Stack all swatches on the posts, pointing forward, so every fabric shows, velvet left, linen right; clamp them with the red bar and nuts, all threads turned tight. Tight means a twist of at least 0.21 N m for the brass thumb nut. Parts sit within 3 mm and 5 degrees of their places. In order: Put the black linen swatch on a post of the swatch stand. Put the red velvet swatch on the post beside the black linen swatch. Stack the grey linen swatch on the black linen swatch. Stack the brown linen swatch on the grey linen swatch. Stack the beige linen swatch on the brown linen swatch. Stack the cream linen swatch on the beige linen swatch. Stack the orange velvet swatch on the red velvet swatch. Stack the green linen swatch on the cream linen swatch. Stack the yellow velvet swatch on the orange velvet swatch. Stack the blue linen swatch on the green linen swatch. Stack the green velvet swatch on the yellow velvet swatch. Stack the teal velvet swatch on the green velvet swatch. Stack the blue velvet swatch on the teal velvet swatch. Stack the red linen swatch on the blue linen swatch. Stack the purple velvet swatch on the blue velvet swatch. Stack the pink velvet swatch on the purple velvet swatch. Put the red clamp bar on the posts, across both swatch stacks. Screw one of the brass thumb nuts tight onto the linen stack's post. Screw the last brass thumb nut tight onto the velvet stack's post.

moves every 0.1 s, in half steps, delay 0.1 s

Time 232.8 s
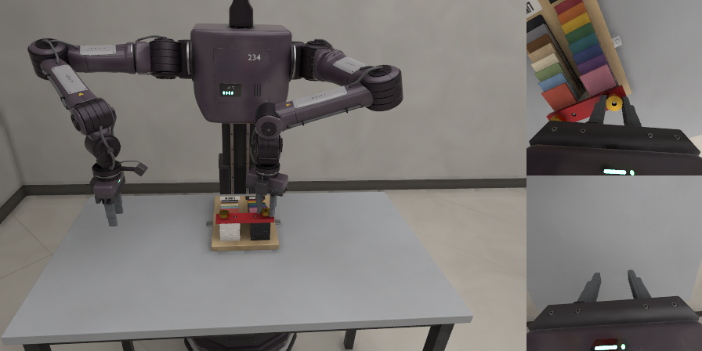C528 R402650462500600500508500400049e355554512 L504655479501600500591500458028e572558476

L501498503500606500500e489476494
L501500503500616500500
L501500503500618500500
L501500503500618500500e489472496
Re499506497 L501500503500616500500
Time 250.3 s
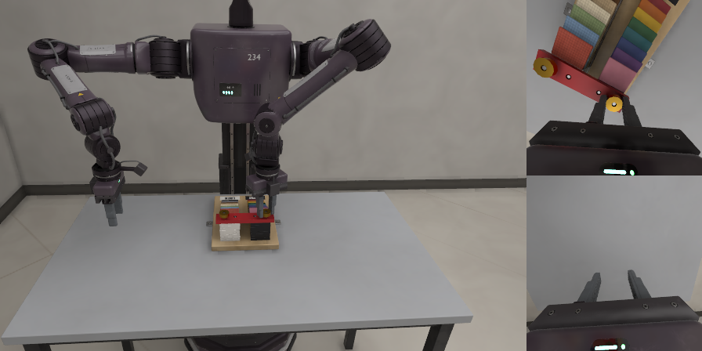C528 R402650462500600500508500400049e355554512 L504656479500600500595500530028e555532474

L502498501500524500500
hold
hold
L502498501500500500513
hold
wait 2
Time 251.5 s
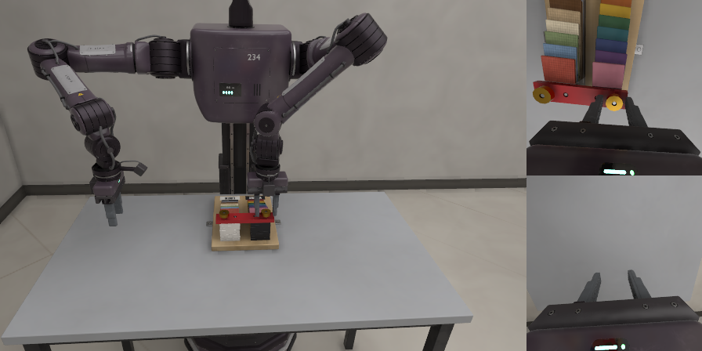C528 R402650462500600500508500400049e355554512 L504655479500600500598500517041e556532474

L503500503500392500500
L503498503498388499500
L503498503498388499500e518526498
L501500503500388500500
L501500503500388500500
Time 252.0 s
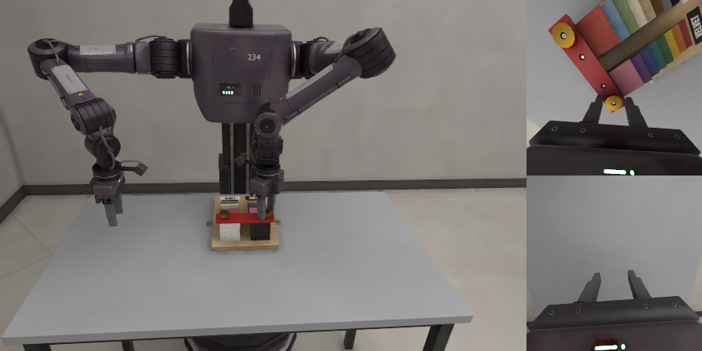C528 R402650462500600500508500400049e355554512 L504655479500600500536500593041e562540474

L501500503500388500500
L501500503500388500500e513524501
L501498503498388499500
L501498503498388499500
L503500503500388500500
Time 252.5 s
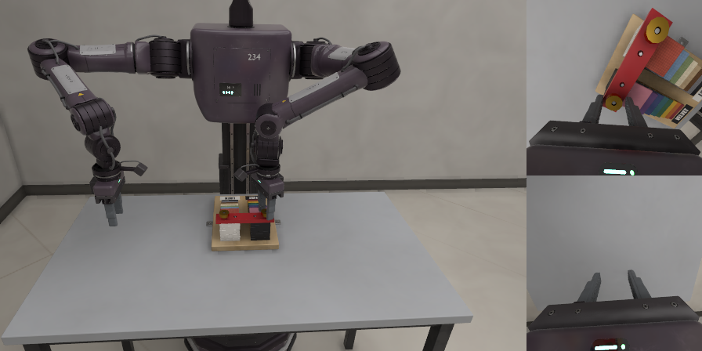C528 R402650462500600500508500400049e355554512 L504655479500600500436500577041e567548474

L503500503500388500500
L501500503500390500500e506522502
Re501500496 L502500501500390500500
L501498503500388500500
L501498503498388499500
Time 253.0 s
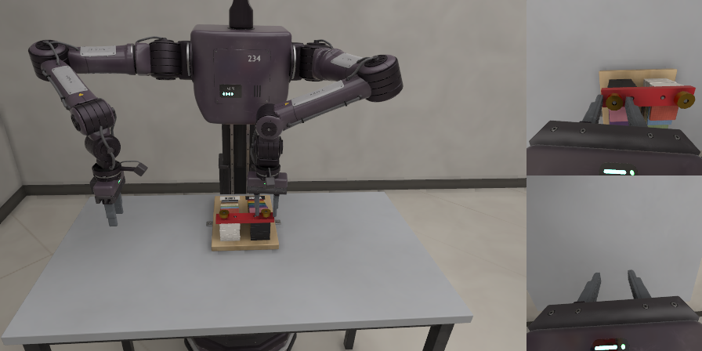C528 R402650462500600500508500400049e355554512 L504655479500600500402500482041e570554475

L501500503500388500500
L502500501500388500500
L502500501500388500500e500504500
L501498503500388500500e493488497
L501498503500388500500
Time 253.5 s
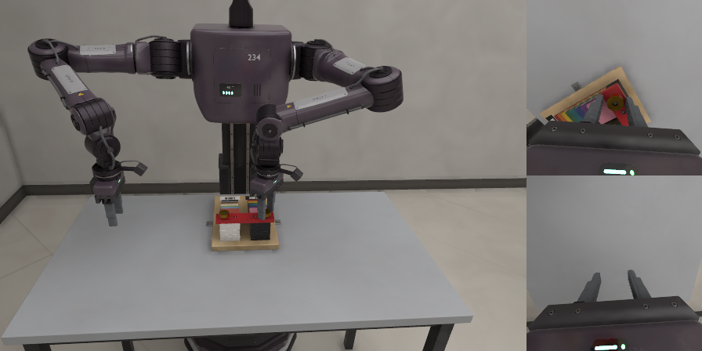C528 R402650462500600500508500400049e355554512 L504655479500600500468500405041e572557476

L501500503500388500500e498500499
L504500501500396500500e492492499
L502498501500436500500
L501498503500478500500
hold
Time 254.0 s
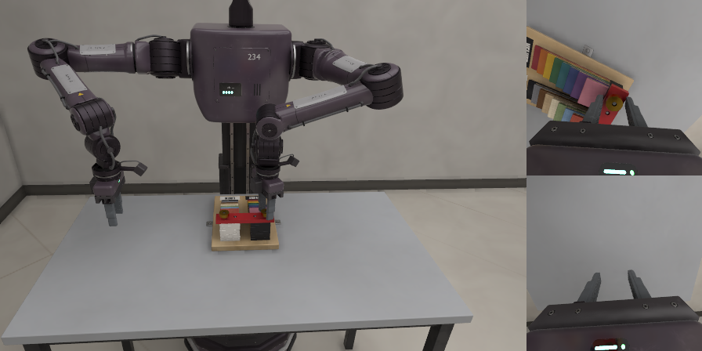C528 R402650462500600500508500400049e355554512 L504655479500600500547500412041e572557476

hold
L501500503500500500460
hold
hold
hold
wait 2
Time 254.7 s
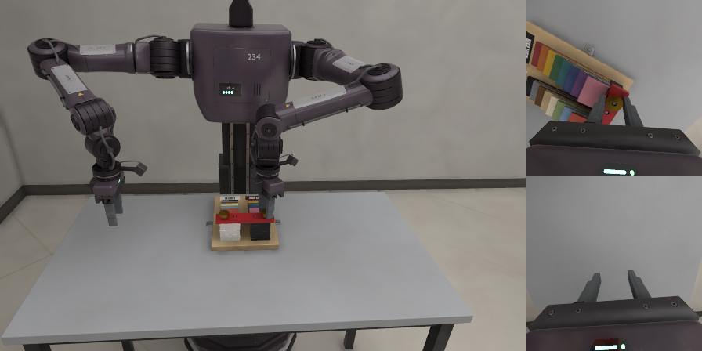C528 R402650462500600500508500400049e355554512 L504656479500600500548500412030e571557475

L500498504500508500500
L500498504500548500500
L500498504500590500500
L500498504500610500500e489478496
L500498504502612501500
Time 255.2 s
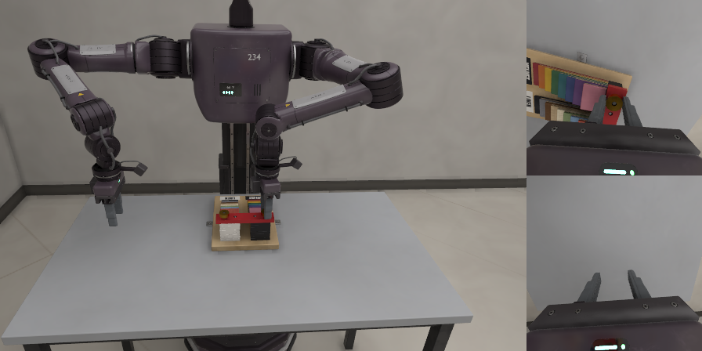C528 R402650461500600500508500400049e355555512 L504656479500600500504500400029e570555475

L500498504502614501500e491470496
L500500504500614500500
L500498504500614500500
L500498504502612501500e488474498
L503498503500612500500
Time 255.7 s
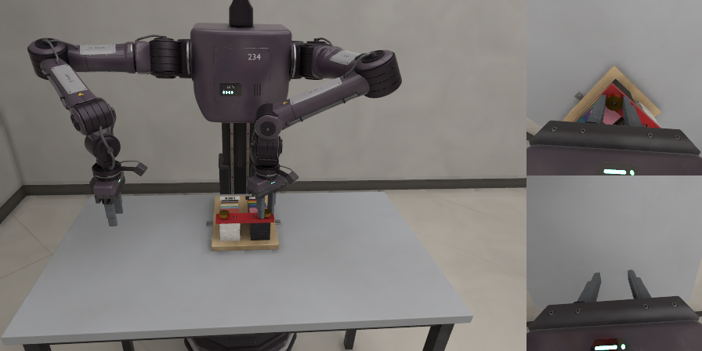C528 R402650462500600501508501400049e355554512 L504656479500600500415500448029e567548474

L501500503500614500500
L502500501500614500500e484470498
L501500503499614502500
L501500503499612502500
L499500502500614500500e477470500
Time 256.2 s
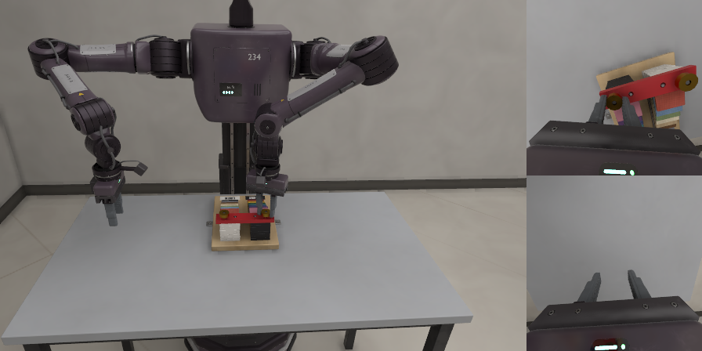C528 R402650462500600500508500400049e355554512 L504656479500600500413500549028e562540474

L499500502500614500500
L499500502500614500500e494492500
L499500504500614500500
L499500504502606501500e507508498
L499500504502566501500
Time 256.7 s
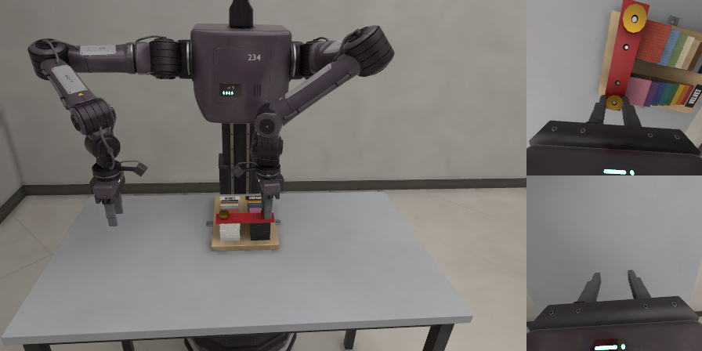C528 R402650461500600500508500400049e355554512 L505656479501600500500500600028e560537474

L499500504501524503500
hold
hold
L498498506500502500516
hold
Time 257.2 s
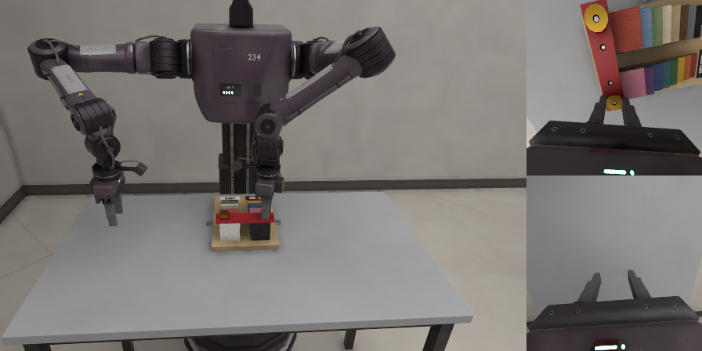C528 R402650462500600500508500400049e355554512 L505656479500600500519500598028e560537474

hold
hold
L501500503
hold
L504498500
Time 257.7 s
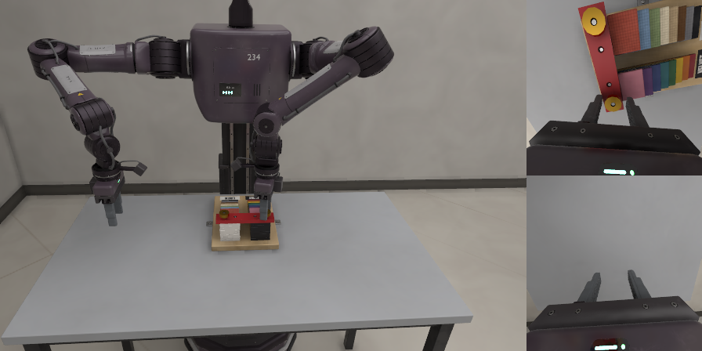C528 R401650462500600500508500400049e355554512 L504656479500600500520500598044e560538474

L504490501
L503476503
L511446504
L521420508
L538418512
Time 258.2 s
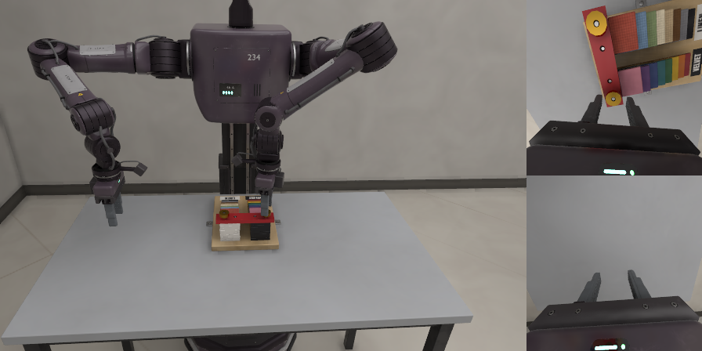C528 R402650461500600501508501400049e355554512 L506647479500600500520500598044e565530478

L558434516
L574460519
L585484524e594514557
L590496523e604544563
L590500523e600550574
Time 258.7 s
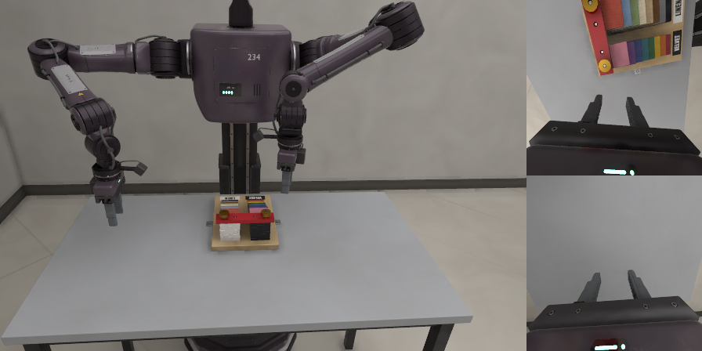C528 R402650462500600500508500400049e355554512 L523635484500600500520500598044e590529495

L586500522e590554583
L577500523e576552587
L561500519e557556575
L544500513e542564559
L527500508e525550535
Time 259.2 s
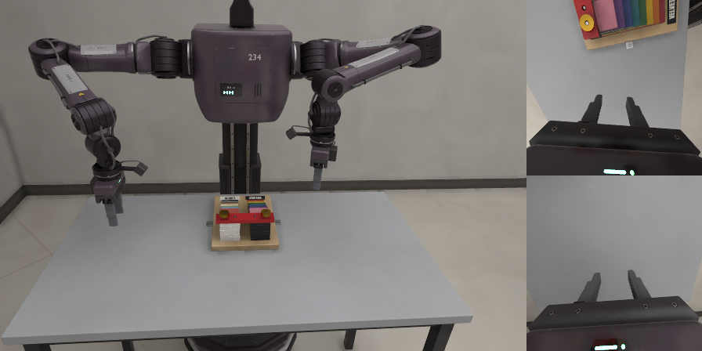C528 R402650462500600500508500400049e355555512 L543635489500600500520500598044e609545517

L513500505e511524515
L506500502
hold
hold
hold
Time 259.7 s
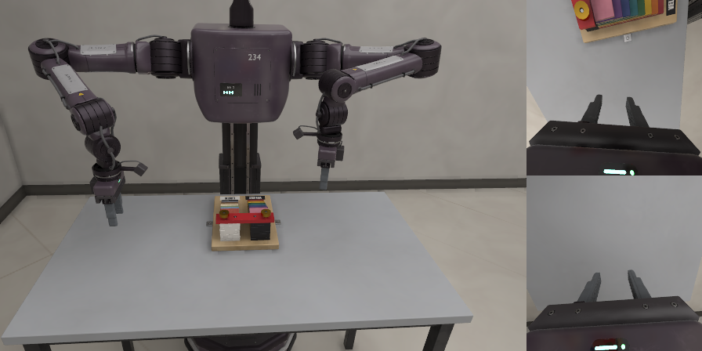C528 R402650462500600500508501400049e355554512 L546635490500600500520500598044e610548519

hold
hold
L497500501
Le501508496
hold
hold
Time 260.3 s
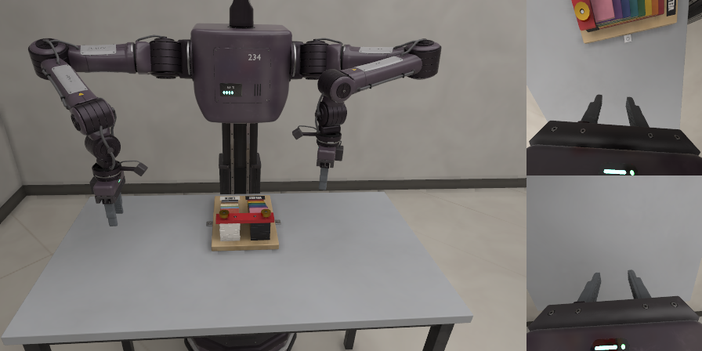C528 R402650462500600500508500400049e355554512 L546635490500600500520500598044e610549519

hold
hold
hold
hold
hold
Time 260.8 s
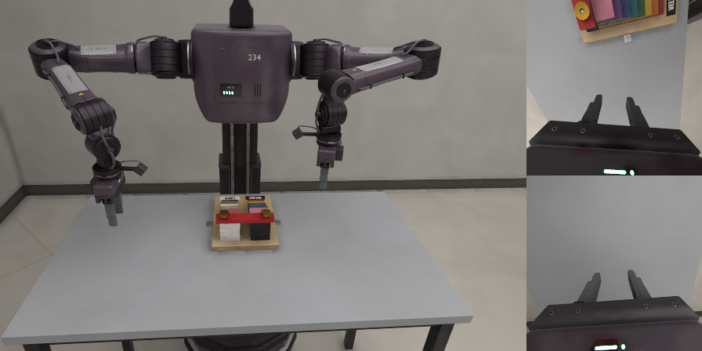C528 R402650462500600500508500400049e355554512 L546635490500600500520500598044e610549519

hold
hold
hold
hold
hold
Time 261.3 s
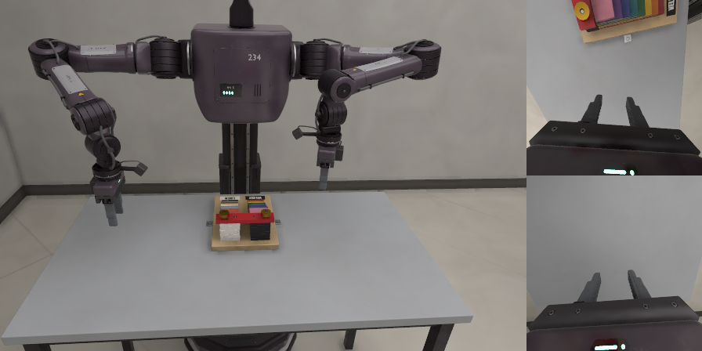C528 R402650462500600500508500400049e355554512 L546635490500600500520500598044e610549519

done
